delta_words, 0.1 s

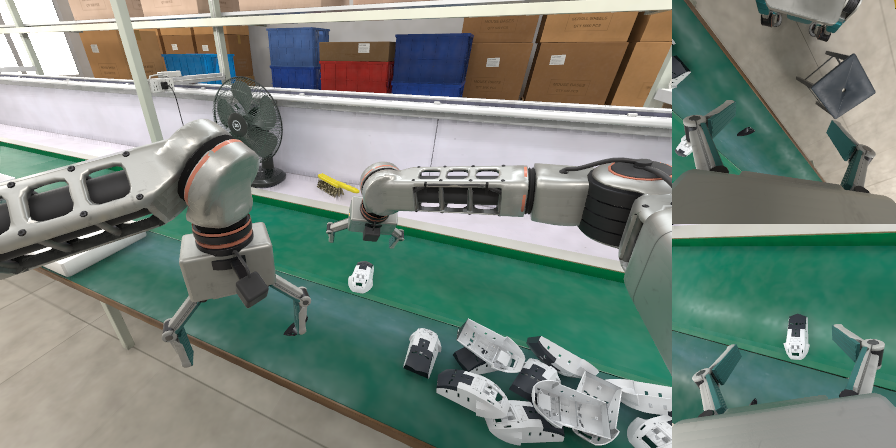R 66 436 676, -8 81 58, 99 11 -1, 144. L -128 370 302, 0 100 0, -94 0 -35, 144. Camera 582, 0 49 87, 100 0 0

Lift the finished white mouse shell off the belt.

R right 11 down 2 near 8 tipnear 3 cw 6 open 1 L right 0
